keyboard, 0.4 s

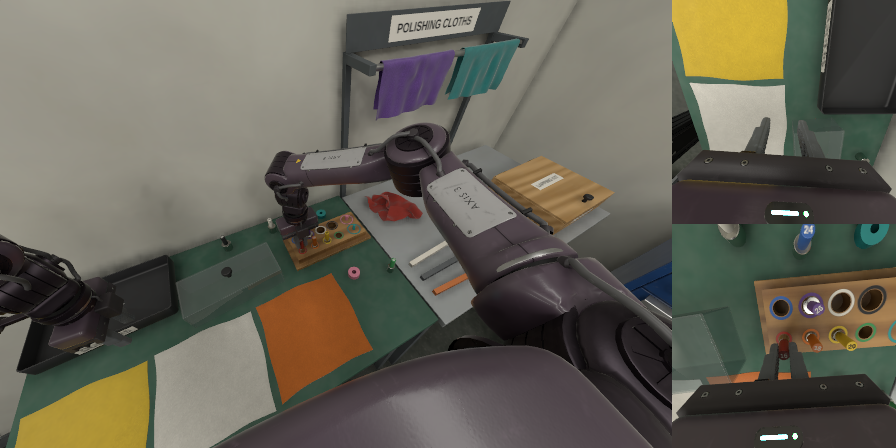R -109 596 438, 0 100 0, 88 0 48, 14. L -438 506 149, 0 100 0, -39 0 92, 39. Base. Camera 677, 0 75 66, 100 0 0

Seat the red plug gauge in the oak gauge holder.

R> d1 f7 s1 x14
